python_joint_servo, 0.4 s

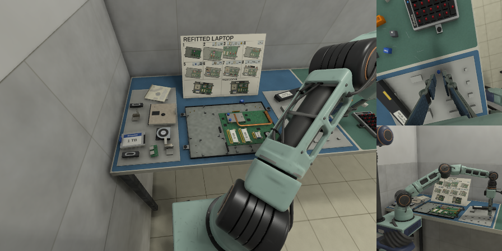R joints 41 56 -41 53 33 81 18, 371 -550 911, 0 1 -100, -100 1 0, 21. Torso joints 269. Base. Head -6 52. Camera -5 127 1398, 61 -6 -79, -10 -99 0
arm.servo_j([0.715, 0.982, -0.713, 0.928, 0.582, 1.408, 0.306])
arm.gripper.move(0.021)
torso.move(0.269)
base.move(0.000, 0.000, 0.000)
head.move(-0.104, 0.908)

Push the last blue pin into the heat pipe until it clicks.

arm.servo_j([0.725, 1.000, -0.705, 0.925, 0.588, 1.384, 0.301])
